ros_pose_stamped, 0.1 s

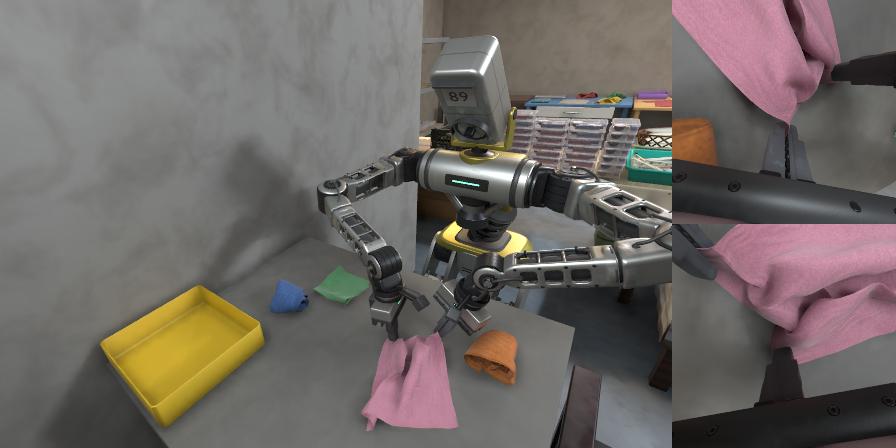R 454 -3 23, -2 9 -100, 97 25 0, 0. L 390 88 41, 11 -38 -92, -25 -90 35, 2. Base. Camera 943 330 637, -63 -63 -45, -68 73 -8
right_pose: {position: {x: 0.4539, y: -0.0031, z: 0.0227}, orientation: {x: -0.614, y: -0.788, z: -0.027, w: 0.035}}
right_gripper: {position: 0.0000}
left_pose: {position: {x: 0.3898, y: 0.0876, z: 0.0408}, orientation: {x: 0.973, y: -0.113, z: 0.077, w: 0.187}}
left_gripper: {position: 0.0018}
base: {forward: 0.0000, left: 0.0000, turn_left: 0.000}

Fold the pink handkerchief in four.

right_pose: {position: {x: 0.4538, y: -0.0031, z: 0.0218}, orientation: {x: -0.613, y: -0.788, z: -0.027, w: 0.035}}
left_pose: {position: {x: 0.3898, y: 0.0875, z: 0.0406}, orientation: {x: 0.973, y: -0.113, z: 0.077, w: 0.187}}
left_gripper: {position: 0.0034}
